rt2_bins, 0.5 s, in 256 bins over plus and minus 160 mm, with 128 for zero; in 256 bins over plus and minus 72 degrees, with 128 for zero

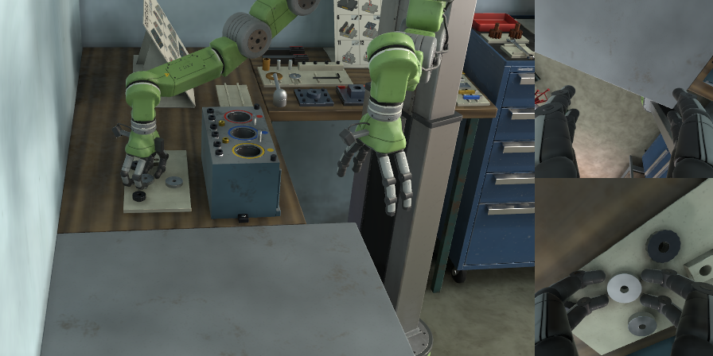R 604 -149 8, 0 0 -100, -83 -55 0, 42, tips 18 -29 131, 18 29 131, -18 29 131, -18 -29 131. L 417 480 291, 0 0 -100, 0 -100 0, 126, tips 18 74 147, 18 -74 147, -18 -74 147, -18 74 147. Base. Camera 1255 1392 1017, -47 -72 -51, -85 52 6

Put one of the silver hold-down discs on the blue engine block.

0 128 128 128 128 128 128 200 128 134 128 128 120 128 128 121 128 128 136 128 128 128 128 128 128 128 0 128 128 128 128 128 128 128 128 128 128 128 128 128 128 128
